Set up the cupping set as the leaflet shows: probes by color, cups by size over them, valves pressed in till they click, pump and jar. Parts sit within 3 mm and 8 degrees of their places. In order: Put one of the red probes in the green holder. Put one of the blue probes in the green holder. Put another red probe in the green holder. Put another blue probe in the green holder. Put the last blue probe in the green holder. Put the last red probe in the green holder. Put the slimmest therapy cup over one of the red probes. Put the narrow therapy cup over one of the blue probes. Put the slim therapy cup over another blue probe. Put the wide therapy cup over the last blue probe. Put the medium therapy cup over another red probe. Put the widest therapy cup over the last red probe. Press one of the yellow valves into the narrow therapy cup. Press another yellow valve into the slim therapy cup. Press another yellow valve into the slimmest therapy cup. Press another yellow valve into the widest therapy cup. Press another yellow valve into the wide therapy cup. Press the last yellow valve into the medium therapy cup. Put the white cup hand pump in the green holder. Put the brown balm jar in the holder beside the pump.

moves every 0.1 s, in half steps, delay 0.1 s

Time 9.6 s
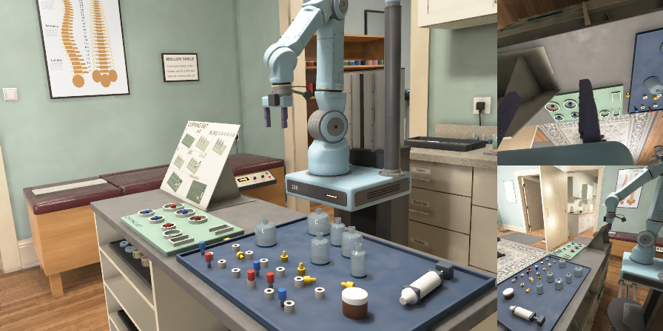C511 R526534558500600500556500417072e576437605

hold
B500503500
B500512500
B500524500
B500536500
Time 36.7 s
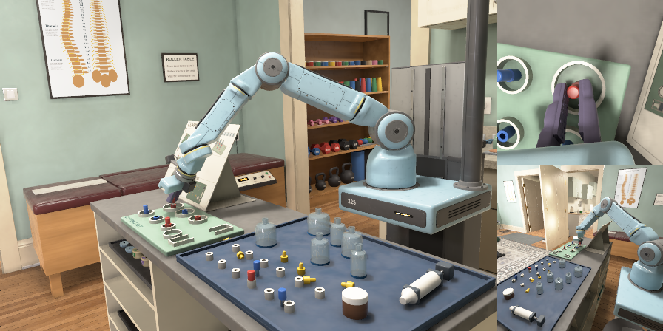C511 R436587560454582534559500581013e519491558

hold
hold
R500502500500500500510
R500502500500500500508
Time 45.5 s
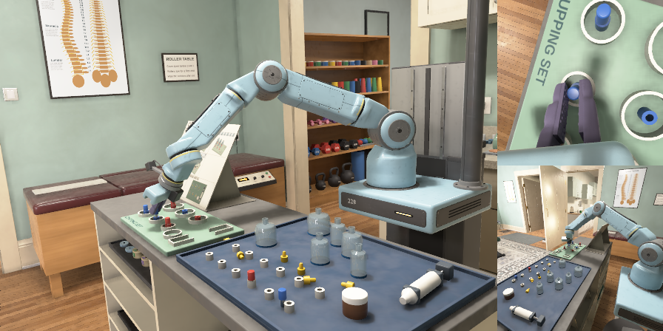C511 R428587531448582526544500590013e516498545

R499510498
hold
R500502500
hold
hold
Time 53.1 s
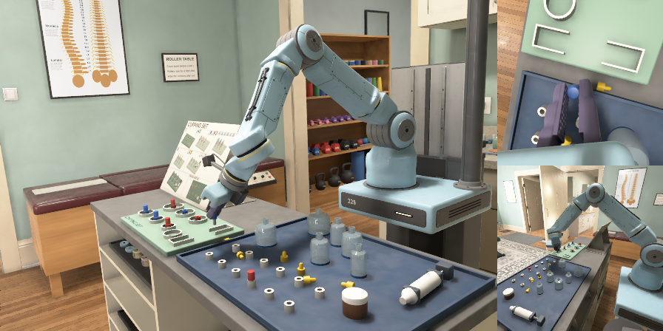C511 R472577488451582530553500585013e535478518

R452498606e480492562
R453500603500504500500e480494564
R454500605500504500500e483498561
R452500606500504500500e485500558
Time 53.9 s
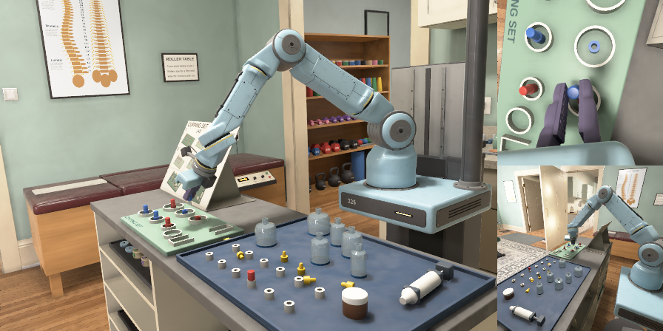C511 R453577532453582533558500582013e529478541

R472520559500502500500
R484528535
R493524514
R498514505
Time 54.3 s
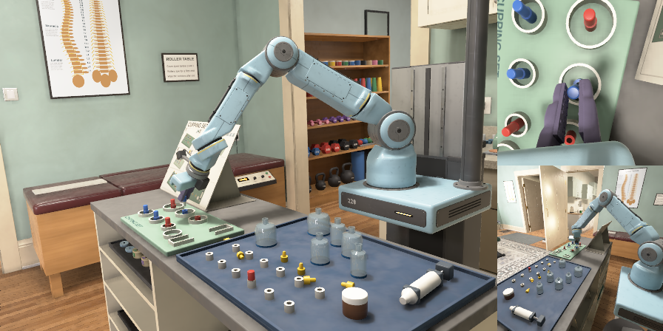C511 R448583543453582534559500581013e524482548

hold
hold
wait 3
R499504498
R499508496
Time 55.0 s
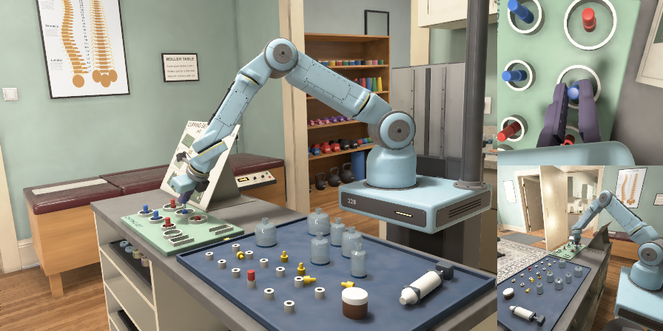C511 R448583543453582534559500581013e524482548

R499510496
R500510500
R500512500
R500512500
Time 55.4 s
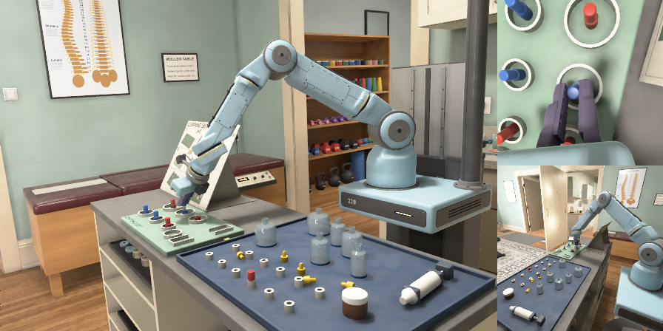C511 R448585543453582534559500581013e524484547

R500510500
R500510500
R500510500
R500506500
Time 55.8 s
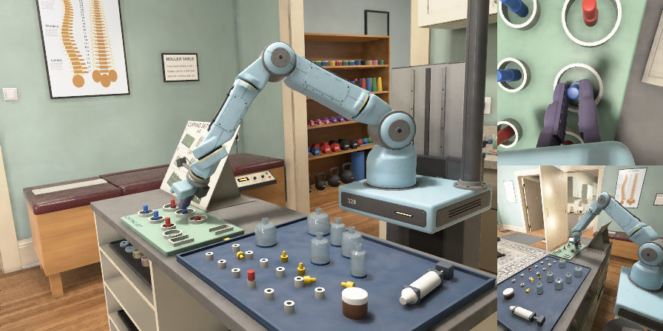C511 R448588543453582534559500581013e522486547

hold
R500502500
hold
R500502500499500498510
R500502500499500498508
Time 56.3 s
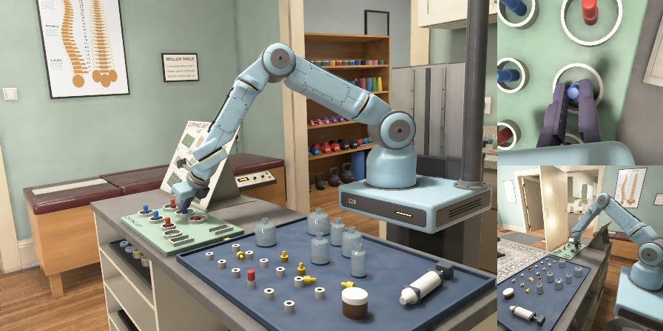C511 R448588543453582534559500581013e522486547

R500502500500500500500
hold
R500498500
R501496502
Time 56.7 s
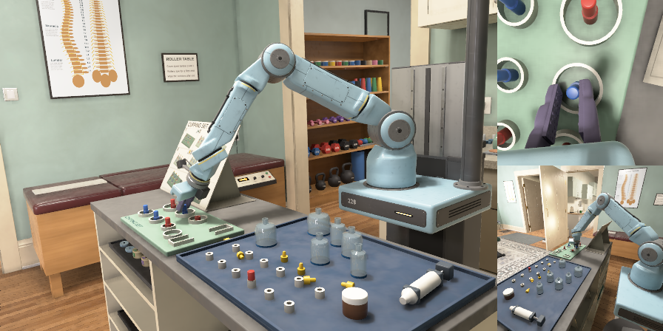C511 R448588543454582534559500581021e522486547

R503488503
R503472501
R507462486
R523468450
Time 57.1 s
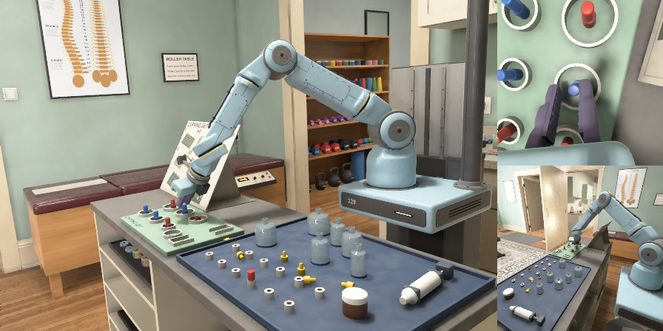C511 R448584543453582534559500581021e524484547

R537482416e516484459
R545492398e515490446
R549500396e514496438
R548500390e515500436
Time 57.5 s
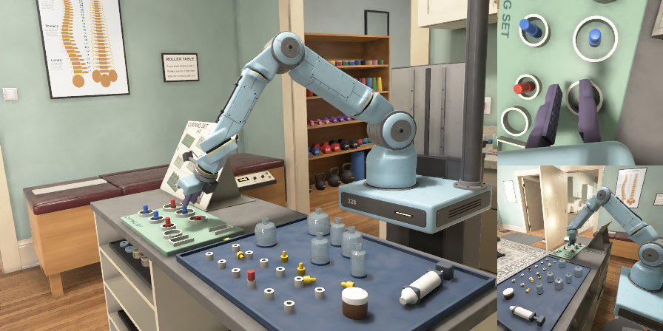C511 R458581521453582533559500581021e528479536

R548500390e515504436
R549500392e515506436
R549500392e515508436
R547500393e517512435
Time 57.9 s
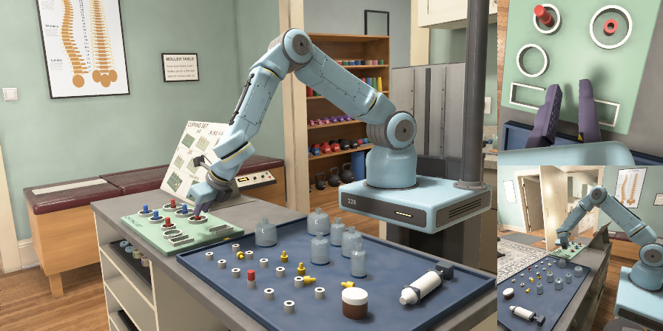C511 R467580500453582534559500581021e531480525

R549502392e519516434
R549500392e521520433
R549500392e522522433
R549500392e524526432
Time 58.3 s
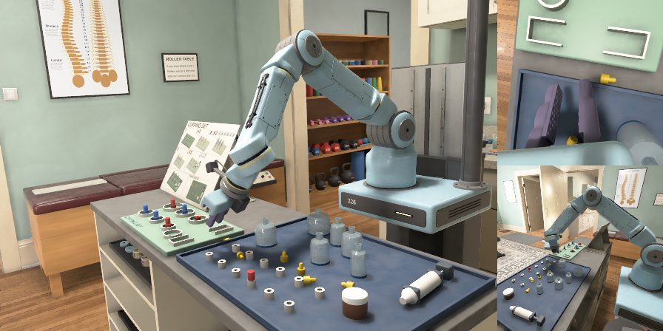C511 R479581474454582534559500581021e536484508

R549500392e524530432
R550500389
R548500390
R547500393
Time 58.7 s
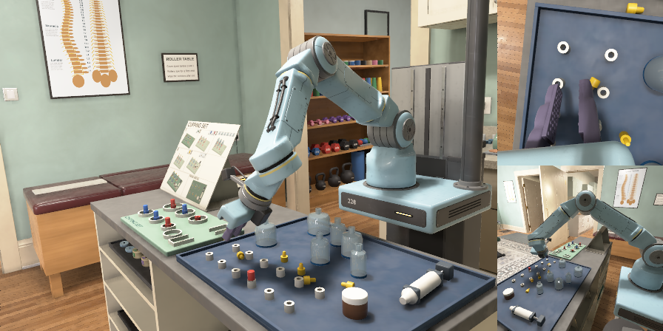C511 R488580453454582534559500581021e541489496

R547500397
R542500406
R536502419
R527502439
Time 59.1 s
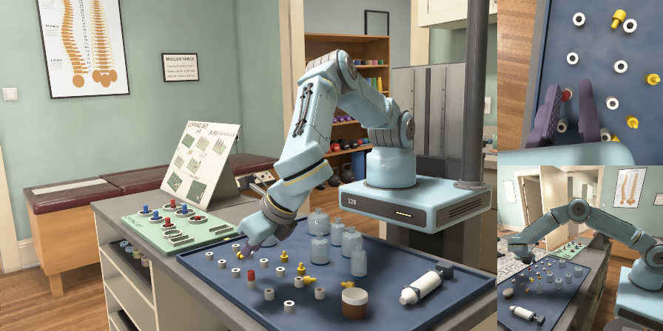C511 R498581429454582534559500581021e551501479

R518500460
R508498482
hold
hold
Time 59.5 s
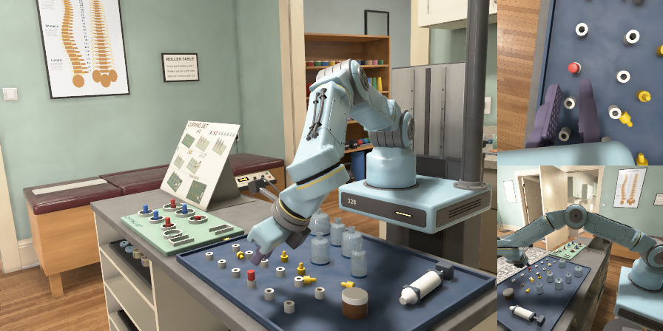C511 R501580424454582534559500581021e553505475

hold
R495510504
R489522509e485512506
R481532512e479520506
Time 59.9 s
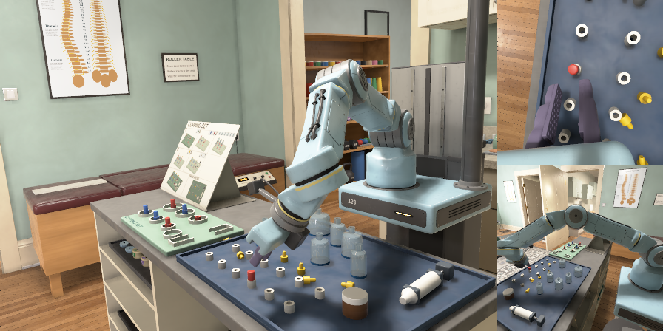C511 R500582424454582534559500581021e553505475

R479534513
R483530511
R487522510
R491514504
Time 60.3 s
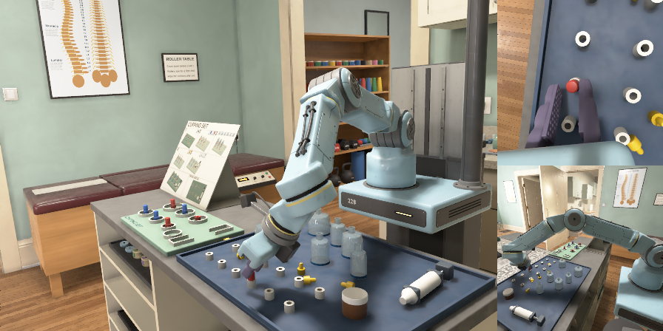C511 R496589427454582534559500581021e549509477

R494508500500500500491
hold
R500500500
R500500500500500500497
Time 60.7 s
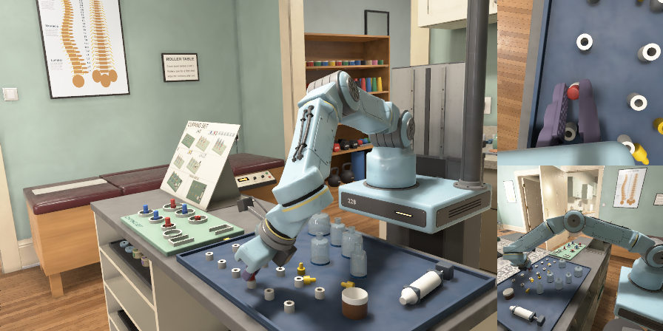C511 R495590427454582534559500581014e548511476

R500496500
R500478500
R498456505500498500496
R487446533500498500509
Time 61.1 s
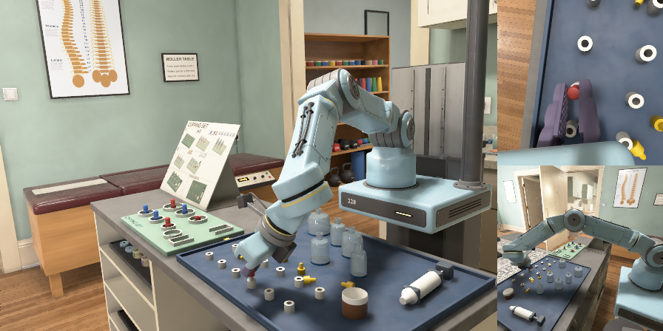C511 R495585428453582533558500581013e549507477

R476452568
R463472597500502500500
R460492609e463444573
R456502617e460452578
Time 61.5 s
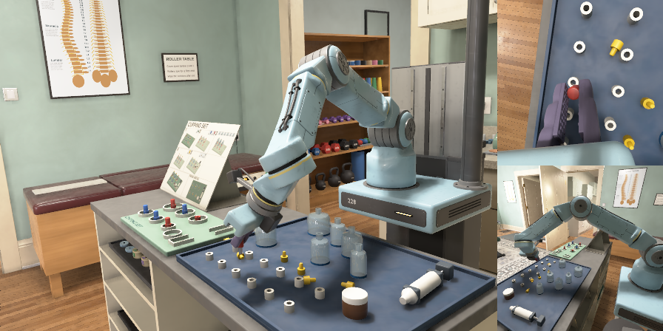C511 R488579446453582534559500581013e543493491

R457502619
R458502616
R456504615
R456502617
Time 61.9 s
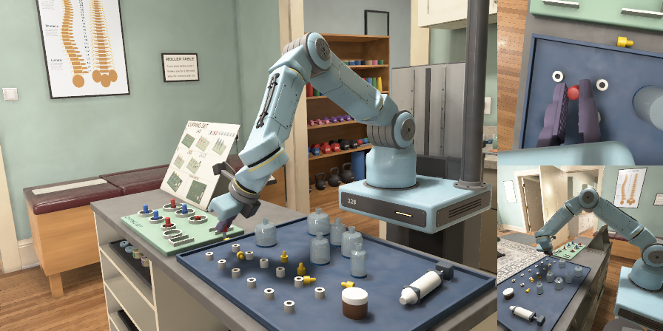C511 R480579468453582533559500581013e538486503

R458502616e477476572
R458502614e478480574
R455504617e481484570
R456502615e484486567
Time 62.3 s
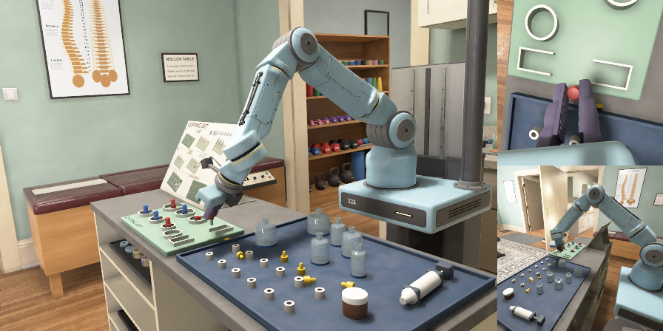C511 R470580497453582534559500581013e533480522

R458502614e484488567
R462502604e487492559
R467504589e488498550
R478512563
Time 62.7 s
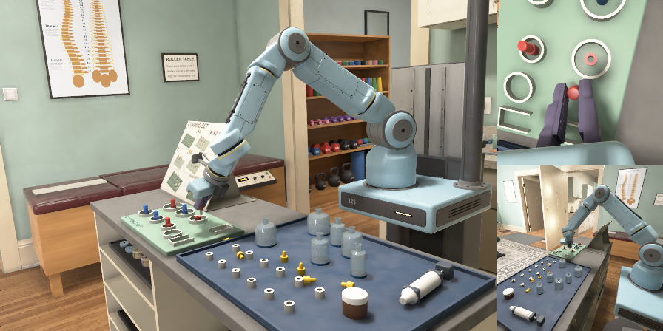C511 R462580518453582534559500581013e530478532

R485516538
R493512516
R498504505
hold
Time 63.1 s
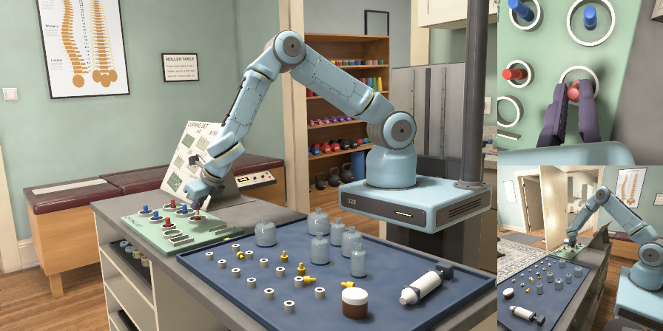C511 R459583525453582534559500581013e528479537

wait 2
R498500501
R497504499
R497508499
R499510498
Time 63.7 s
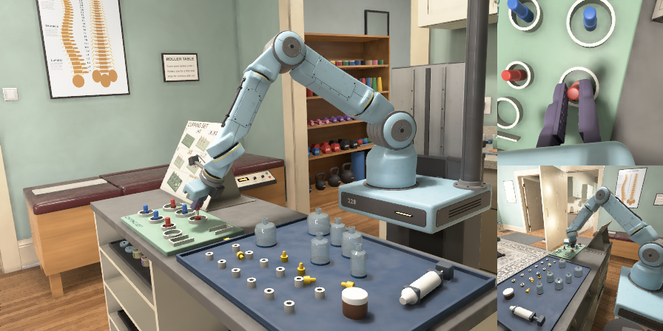C511 R459584525453582534559500581013e528480537

R500512500
R501512502
R500512500
R500512500
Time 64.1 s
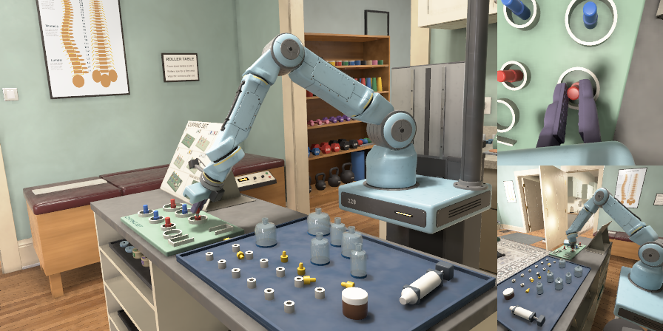C511 R459586525453582534559500581013e527481536

R500512500
R500508500
hold
hold
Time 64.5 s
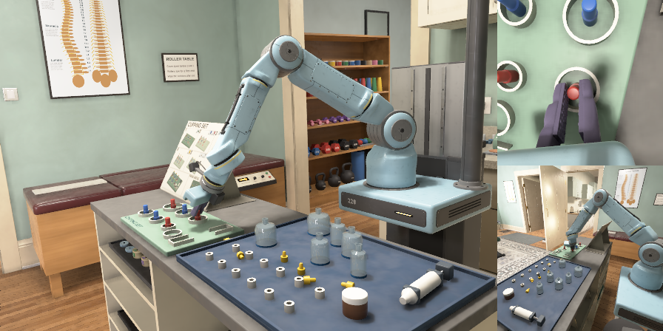C511 R459588525453582534559500581013e526482536

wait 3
R501502497
hold
R500502500
hold
R500502500500500500510
R500502500500500500508
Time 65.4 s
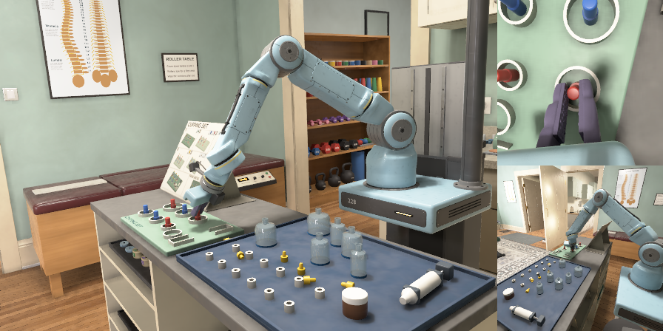C511 R459588525453582534559500581013e526482536

hold
hold
hold
R501498502
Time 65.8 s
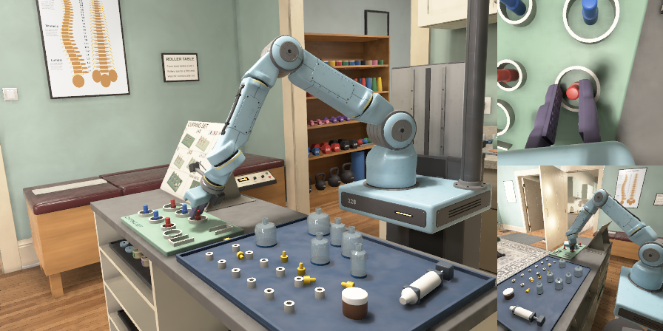C511 R459588525453582534559500581021e526482536

R501496504
R501482504
R501462502500500500517
R511442489
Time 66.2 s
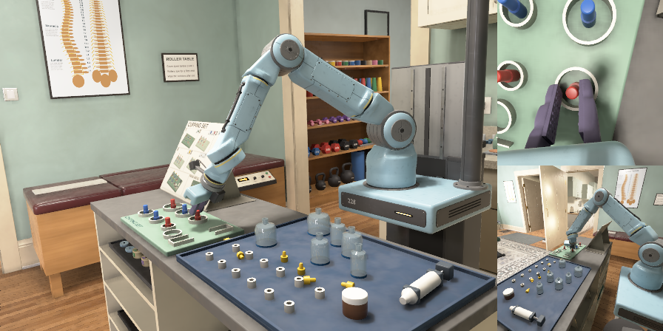C511 R459584525453582534559500581024e528480537

R526432474
R550444452e540458486
R572474432e535470469
R582494420e531480453
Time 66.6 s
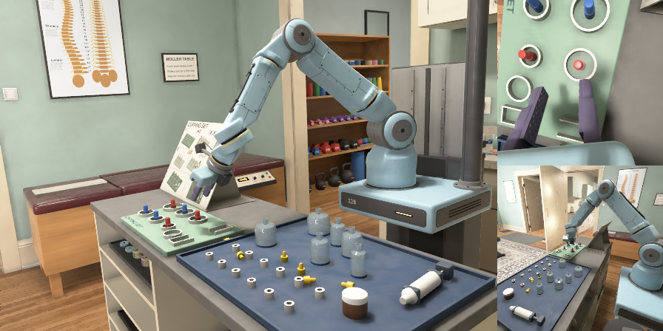C511 R469573516453582533558500581038e536471534

R585498416e530486447
R586500418e529492449
R585500416e528494448
R585500416e528498448
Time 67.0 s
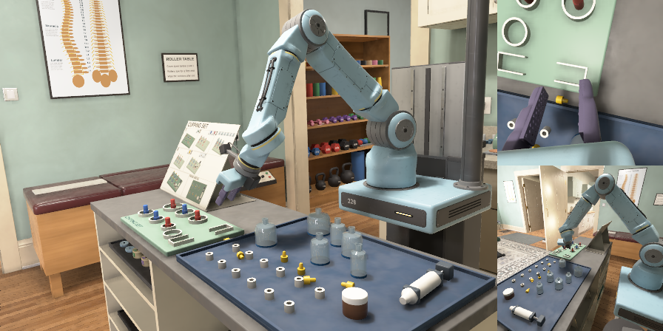C511 R486573499453582533559500581038e541469525

R585502416e528500446
R585502416e528504446
R585500416e530506445
R586500418e531508444
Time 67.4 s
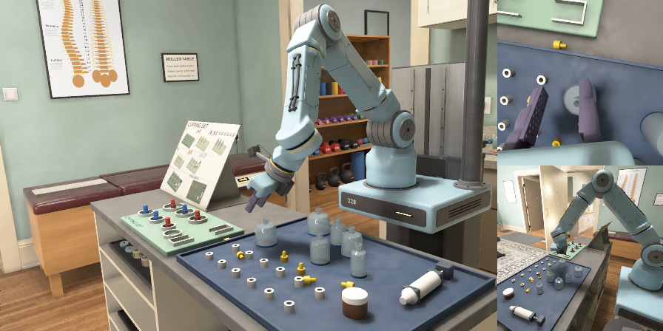C511 R504573481453582533559500581038e547468514

R585500416e531512444
R585500416e531516444
R583500417e533518443
R585500416e536520440
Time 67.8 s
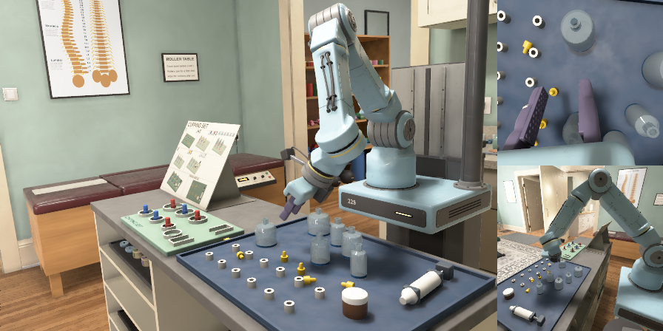C511 R523573462453582533559500581038e554471502

R585500416e538522439
R587500415e541526440
R584500419e541530442
R577504424
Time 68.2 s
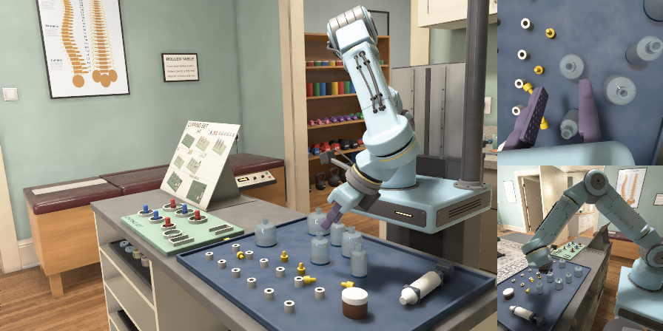C511 R543573442453582533559500581038e565477486

R571506430
R556512445
R539520463
R520518479
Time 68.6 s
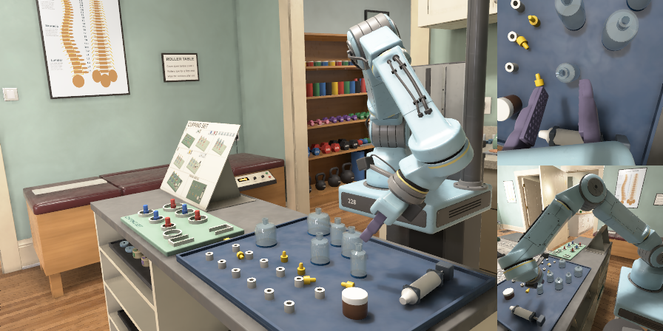C511 R555575430454582534559500581038e571482478

hold
R500500500500500500500
hold
hold
R494508502
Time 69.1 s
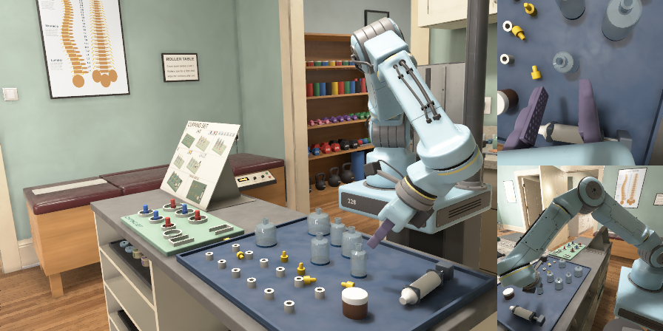C511 R557577429454582534559500581038e573484475

R487522505
R478540511
R471552518
R471548518
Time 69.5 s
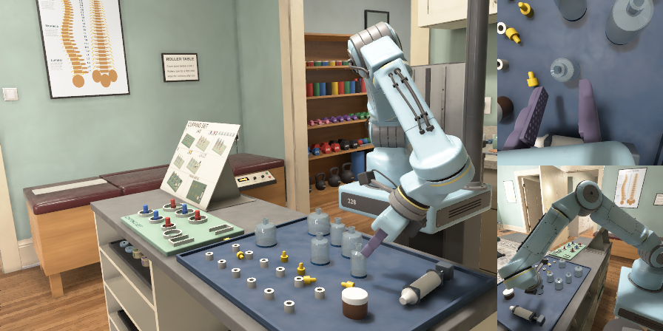C511 R553583430454582534559500581038e571487475

R477538513e476522499
R486524508
R491514504500500500489
hold
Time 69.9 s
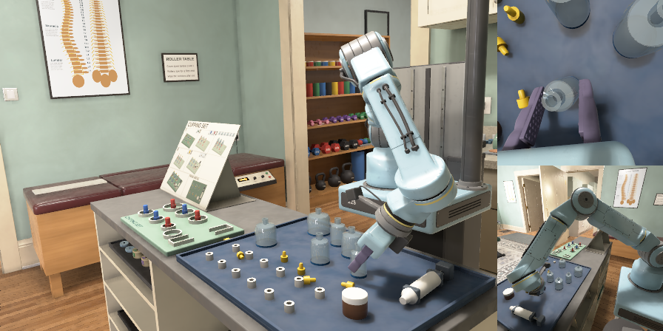C511 R549590433454582534559500581038e566492474

R499500498
hold
hold
R495490504500500500496
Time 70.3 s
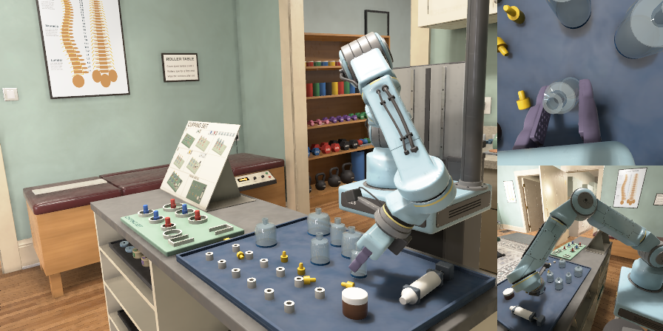C511 R549590433454582534559500581030e566492474

R489472509
R472454522
R454440536
R439432546
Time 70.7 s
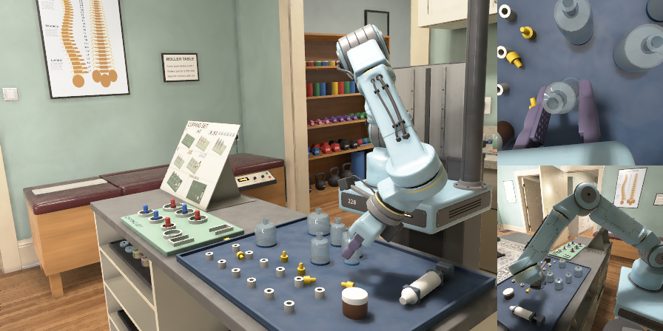C511 R544583436453582534559500581030e565487477

R432430551500502500500
R427434555500504500500
R422442557500504500500e473458562
R417458561500504500500e467470558
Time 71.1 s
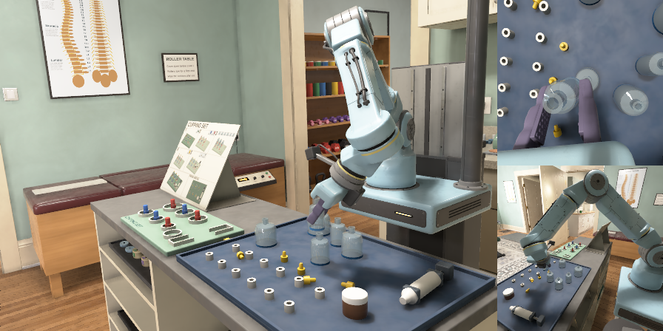C511 R527567449454582534560500580030e559473494

R412478566500506500500e467482552
R411492568500506500500e465490547
R409498569500506500500e464496545
R408500567500504500500e465500542
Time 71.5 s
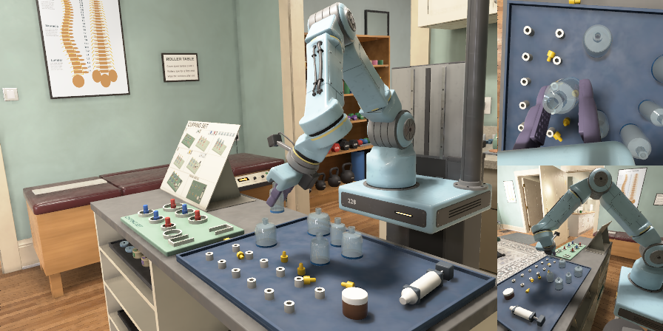C511 R510564462456582536563500577030e554470502

R408500567500504500500e465504542
R409500569501506502500e464506540
R408500567501506502500
R408500567500504500500
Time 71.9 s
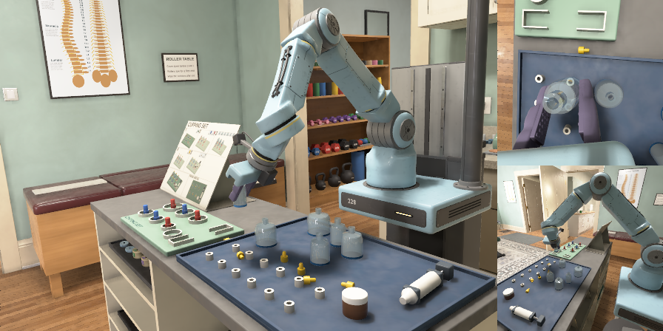C511 R488564479457582539567500574030e544471513

R408498567500504500500
R409500569500504500500
R409500569500504500500
R408502567498506501500
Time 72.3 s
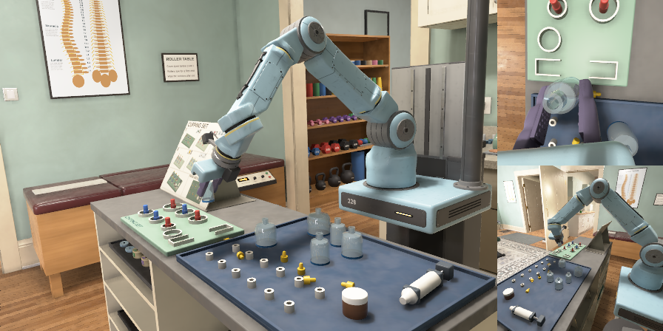C511 R470564493459582540569499573030e539474519

R408508567499506503500e457534537
R414524565501504502500
R419544561500502500500
R433560548
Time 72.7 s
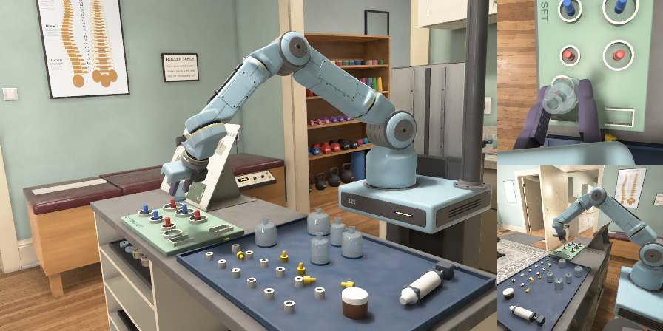C511 R451568507460582541572500570030e529481527

R453568534
R474562517
R491552504
R500532500
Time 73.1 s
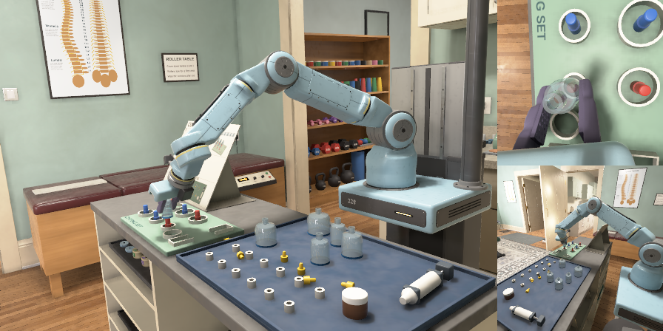C511 R442583514460582541572500570030e521495528

R502514499
hold
hold
hold
R500502500
